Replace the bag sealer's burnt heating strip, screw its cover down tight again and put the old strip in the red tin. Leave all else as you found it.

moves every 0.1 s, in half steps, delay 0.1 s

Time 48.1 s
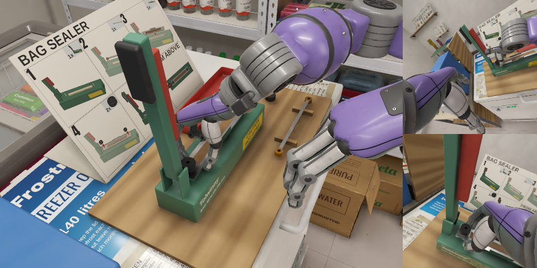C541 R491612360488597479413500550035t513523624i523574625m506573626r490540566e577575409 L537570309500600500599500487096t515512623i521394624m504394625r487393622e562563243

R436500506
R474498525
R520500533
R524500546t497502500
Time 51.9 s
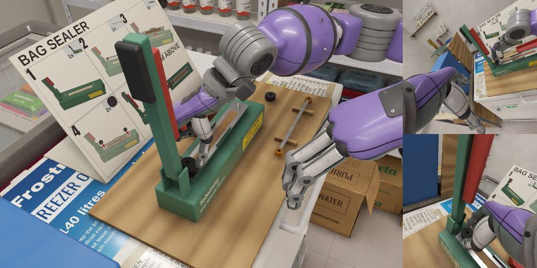C541 R488612361498597476401500510019t515525624i524561626m506558625r490542557e577578410 L536570309500600500599500487096t515512623i521394624m504394625r487393622e562563243

hold
Rt500507499i499496499m500496499
R502496499t501500500i500499500m500500499
R502498499t500499500i500501500m500501500
R502500499500502500500t500498500i500501500m500502500
R502500499500516500500t500498500i500502500m500502500
R502502499500530500500t500497500i500503500m500502500
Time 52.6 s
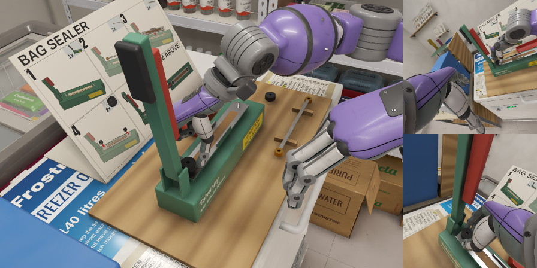C541 R489611361497597476401500513023t515523624i524563626m506560626r490543556e577578410 L536570309500600500599500487096t515512623i521394624m504394625r487393622e562563243

R502502499500536500500t500493500i500510499m500512499r500498504e497488493
R503502501500534500500t500495500m500512499r500498506
R501502502500522500500t500498500i500506500r500497507
Rt500503500i500502500m500503500r500499506
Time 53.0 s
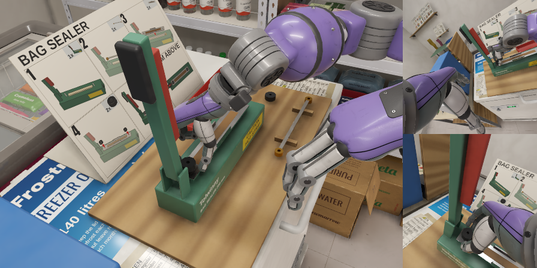C541 R489612361491597477407500537039t515518624i524572625m506571625r490541560e577577409 L536570309500600500599500487096t515512623i521394624m504394625r487393622e562564243

R500500500r500500504
hold
R501500502500502500500
R507500510500514500500r500500501
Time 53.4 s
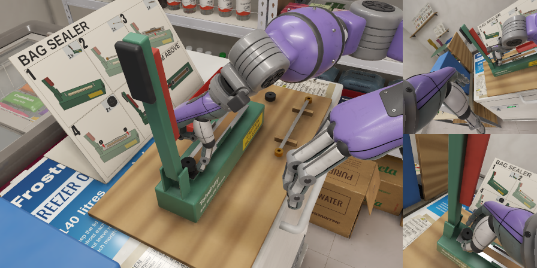C541 R489612361490597477408500538037t515521624i524572625m506573625r490540565e576576408 L536570309500600500599500487096t515512623i521394624m504394625r487393622e562564243

R513500518501526497500
R522500514501520497500
R522502500500506500500
R503502474
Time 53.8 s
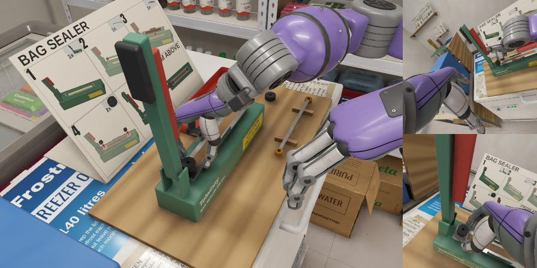C541 R491612364489597479413500550037t515521624i524572625m506573625r490540566e577576409 L536570309500600500599500487096t515512623i521394624m504394625r487393622e562564243

R477500451e476490454
R448500469i500499500
R438500505
R475502527
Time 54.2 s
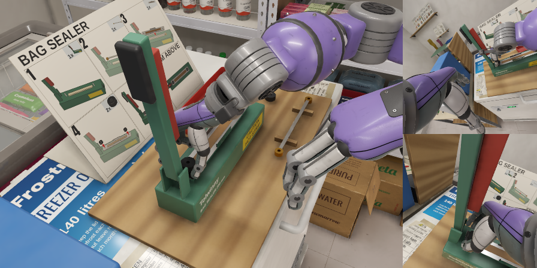C541 R485612358489597479413501550037t515521624i524573625m506573625r490540566e574575402 L536570309500600500599500487096t515512623i521394624m504394625r487393622e562563243

R518498533
R524500546t497503500
R516500552t492505499
R529500528t491510499
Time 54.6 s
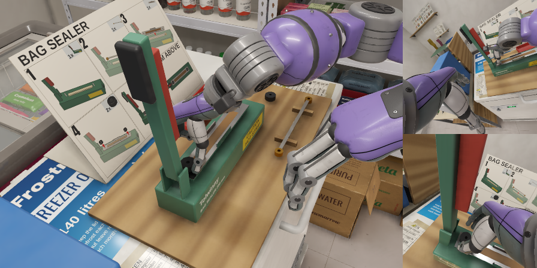C541 R487612364488597479413500550045t520512625i524572625m506573625r490540566e575576405 L537570309500600500599500487096t515512623i521394624m504394625r487393622e562563243

R543500484t495511498e513494523
R522500449t500502500e495492489
R483498442t502499500e476492454
R449500471
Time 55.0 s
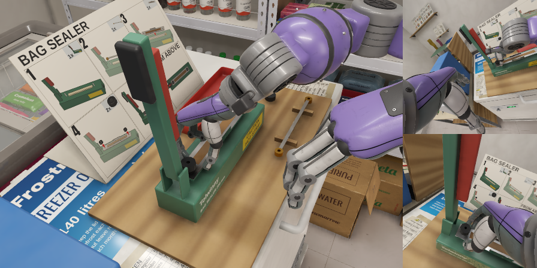C541 R492612362488597479413500550034t513524624i524572625m506573625r490540566e577575409 L536570309500600500599500487096t515512623i521394624m504394625r487393622e562564243

R439502507
R475502527t501499500
R517500532
R524500546t497501500
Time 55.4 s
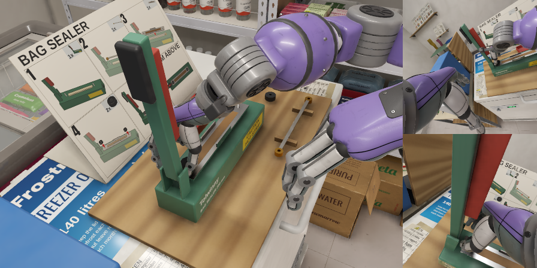C541 R484612360489597479413501549037t521520624i524572625m506573625r490540566e573575401 L536570309500600500599500487096t515512623i521394624m504394625r487393622e562563243

R514498553t490501500
R512500521t489504500
R516502482t488511499
R510500471t492511498
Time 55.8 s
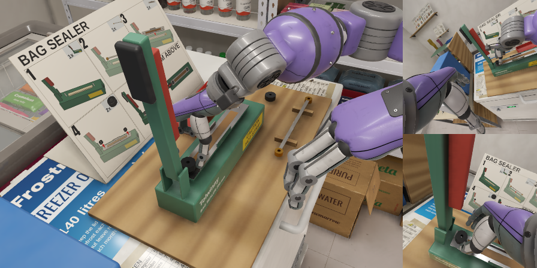C541 R488612364488597479413500550041t516517625i524572625m506573625r490540566e576576407 L537570309500600500599500487096t515512623i521394624m504394625r487393622e562563243

Rt496506499
Rt501500500
hold
R500500500t504501501i500497500m500497500
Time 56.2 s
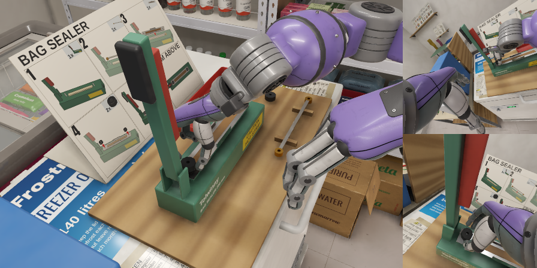C541 R489612361488597479413500550034t512523624i524572625m506573625r490540566e575576406 L536570309500600500599500487096t515512623i521394624m504394625r487393622e562563243

Rt502504500i500495500m500495500
Rt501505500i500495500m500495500
Rt501500500i500495500m500495500
Ri500495500m500495500
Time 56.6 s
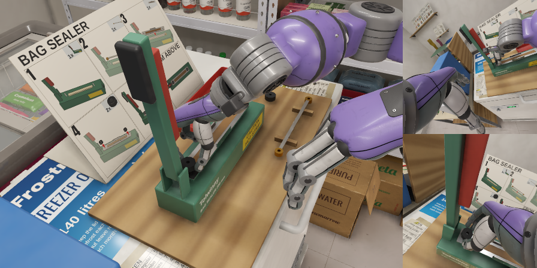C541 R489612361488597479413500550029t514524625i524568625m506568625r490540566e575576406 L536570309500600500599500487096t515512623i521394624m504394625r487393622e562563243

Ri500495500m500495500
Ri500495500m500495500
Ri500495500m500495500
Ri500495500m500495500
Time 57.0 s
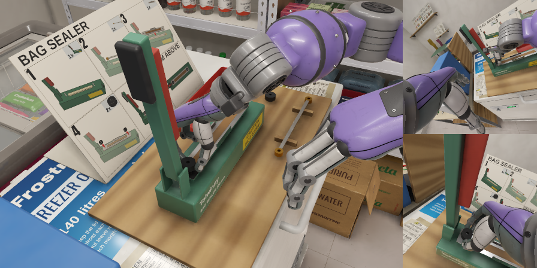C541 R489612361488597479413500550024t514523625i524562626m506562625r490540566e575576406 L536570309500600500599500487096t515512623i521394624m504394625r487393622e562563243

Ri500499500m500495500
Rm500495500
Rt501506499i499496499m500499499
Rt501511498i499493498m500497498r500500498
Rt501516496i499491497m500495496r500500497
R499500498500498500500t501512498i499493498m500495498
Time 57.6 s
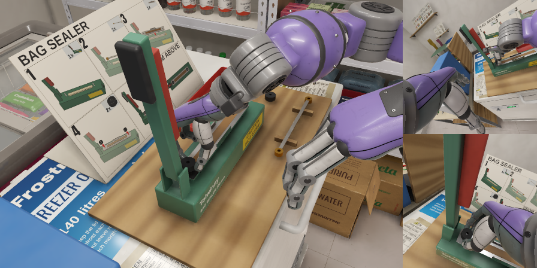C541 R489612361488597479413500550020t514524624i524560626m506558626r490540566e575576406 L536570309500600500599500487096t515512623i521394624m504394625r487393622e562563243

R499500498500486500500t502511498r500500497e507496510
R499500498500470500500r500500497
R499500498500464500500
R499500498500464500500i498492497r500500497
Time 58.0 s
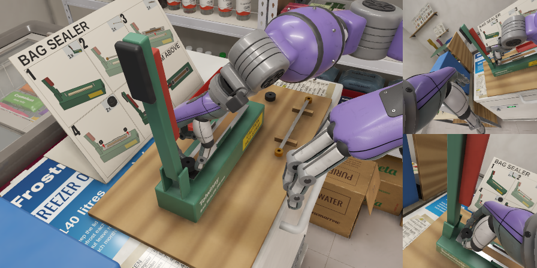C541 R489612362491597478407500536019t516525625i524560626m506557625r490540561e576576408 L536570309500600500599500487096t515512623i521394624m504394625r487393622e562564243

R499500498500462500500t498512497i498491497
R498500496498464501500t497514497i498490497m500496498r500501497
R502500499500508500500t496514496
Rr500501498
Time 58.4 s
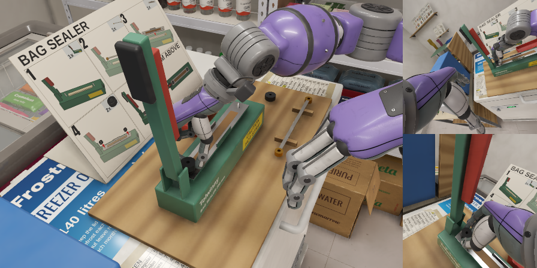C541 R488612362497597476401500515018t518525625i523561626m506555624r490541558e577578410 L536570309500600500599500487096t515512623i521394624m504394625r487393622e562564243

Rt495514496r500501499
hold
hold
R499498498t496514496i499489496r500501499
R499496498
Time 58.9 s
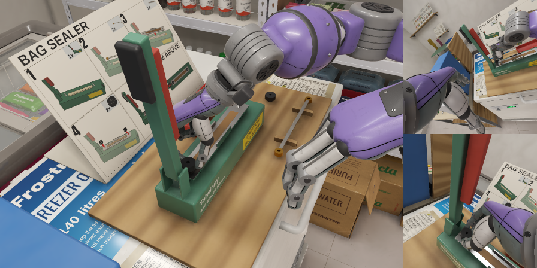C541 R489612362495597477403500523018t517525624i523561626m506556625r490542557e577578410 L536570309500600500599500487096t515512623i521394624m504394625r487393622e562564243

R502492499
R502488499t496515496
R502482499
R502474499
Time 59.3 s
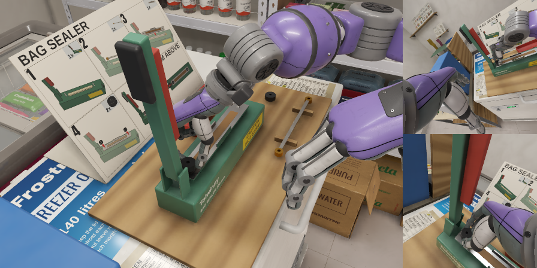C541 R489612362495597477403501524018t516525624i524561626m506556625r490543556e577577409 L536570309500600500599500487096t515512623i521394624m504394625r487393622e562564243

R506470508500504500500t501512497i499492497m500496498
R511466519500508500500t503509498i499493498
R528474544500512500500
R543490568500516500500t504510498i498494498e541494558
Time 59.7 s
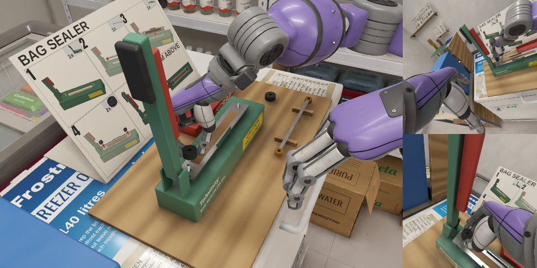C541 R490604363494597477403500526018t511526624i525559625m507558625r490543556e578574410 L536570309500600500599500487096t515512623i521394624m504394625r487393622e562564243

R553498583500516500500t503511498e552498568
R556500586499516498500t503513497i498493497e558498566
R556500586499518498500t503514497i498492497m499495498
R556500586499518498500t503515497i498491497
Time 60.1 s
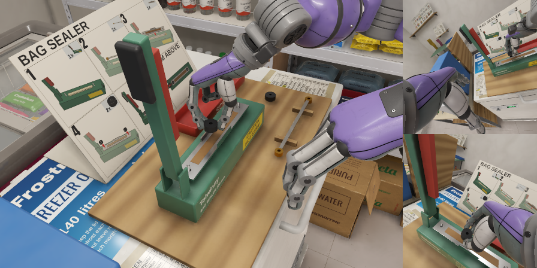C541 R499603378491597478407499536018t513525624i524559626m507557625r490543556e589574424 L536570309500600500599500487096t515512623i521394624m504394625r487393622e562564243

R557504588501518497500t503513498i498492498
R556500586501516497500t504514497i498491497
R556500586500516500500
R556500586500516500500t503515496i498490497
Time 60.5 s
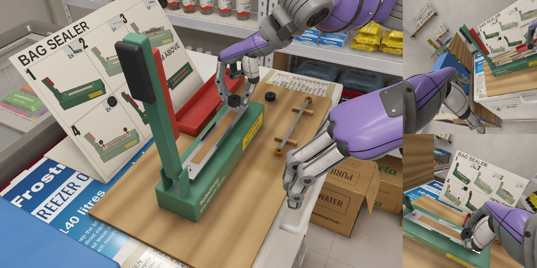C541 R513603399488597479413500550018t513525624i524560626m506557625r490543556e603576436 L536570309500600500599500487096t515512623i521394624m504394625r487393622e562564243

R557500588499512498500t502510498i499492498m500498499e574504536
R556504584e575506531
R546526569e567512524
R534554553i498492497m500497499e557516517
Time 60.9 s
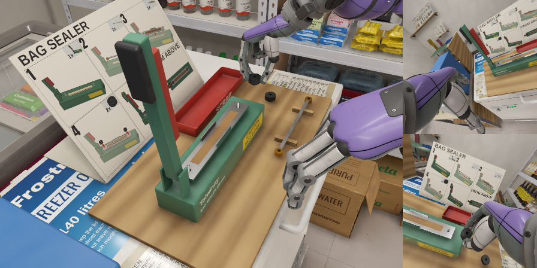C541 R526604418486597480418500557018t514525624i525560626m506557625r490543556e620577444 L536570309500600500599500487096t515512623i521394624m504394625r487393622e562564243

R520578533t503511497
R508590512
R502584504t503512497i498492497
R501568502i498491497
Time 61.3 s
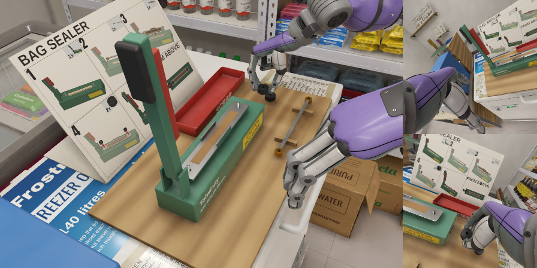C541 R531619426487597480418500557018t514525624i525560626m506557625r490543556e629582446 L536570309500600500599500487096t515512623i521394624m504394625r487393622e562564243

R503548501
R501530502
hold
R500504500
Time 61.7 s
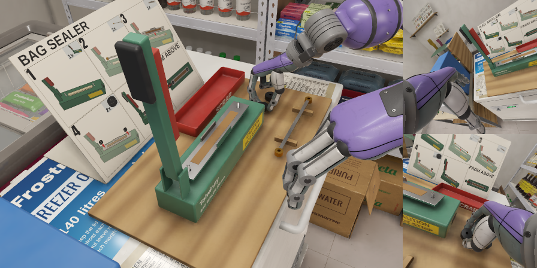C541 R531631427487597480418500557018t514525624i524560626m506557625r490543556e630585447 L536570309500600500599500487096t515512623i521394624m504394625r487393622e562564243

hold
hold
R500500500t501506499i499495499m500499500
R500498500t500499500i500499500m500499500
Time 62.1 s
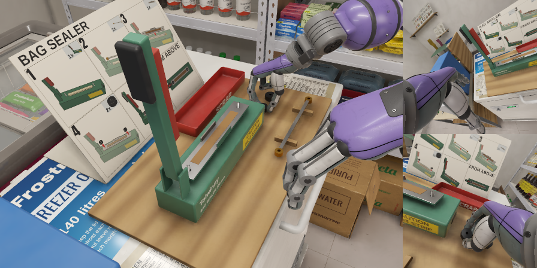C541 R531631427486597480418500557018t514525624i524560626m506557625r490543556e630585447 L536570309500600500599500487096t515512623i521394624m504394625r487393622e562564243

Ri500501500m500501500
R499496498t500499500i500502500m500502500
R499494498t500499500i500503500m500503500
R500490500t500497500i500503500m500503500
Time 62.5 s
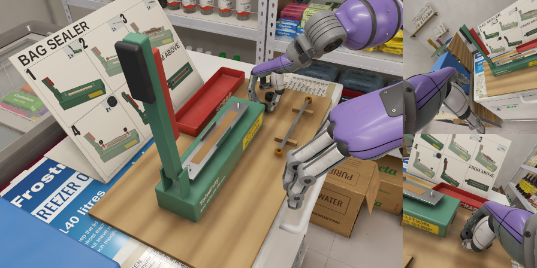C541 R531630426487597480418500557022t514523624i525562626m506559625r490543556e630585447 L536570309500600500599500487096t515512623i521394624m504394625r487393622e562564243

R500474500502500499500t501493500i500511499m500513500r500499504
R500454500505500497500t501488500i499515499m500518500r500498506
R499432498507498497500i499514499m500517500r500497507
R496416497508496494500t500495500r500499506
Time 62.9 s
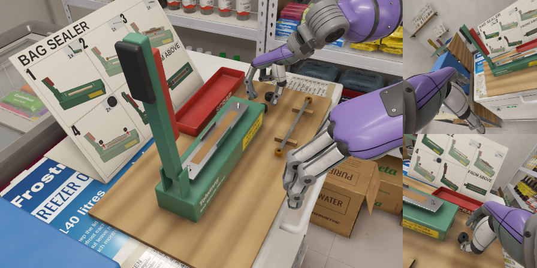C541 R531623426488598482418500557044t515515624i524574625m506573625r490541560e629583447 L536570309500600500599500487096t515512623i521394624m504394625r487393622e562564243

R489416485508496494500t500501500i500503500r500500504e463472491
R478422468510496493500e447466485
R463456445510496493500r500500501e429476476
R449486425510496493500t500501500r500500501e413484466
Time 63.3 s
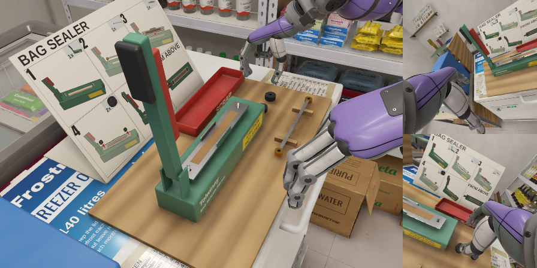C541 R528605422492599489416500554051t515513624i524579625m506580625r490541565e622578444 L536570309500600500599500487096t515512623i521394624m504394625r487393622e562563243

R442502415511496495500e410486459
R441502413511496495500e411484452
R442502415509496496500e413486444
R443504417509496496500e423486437
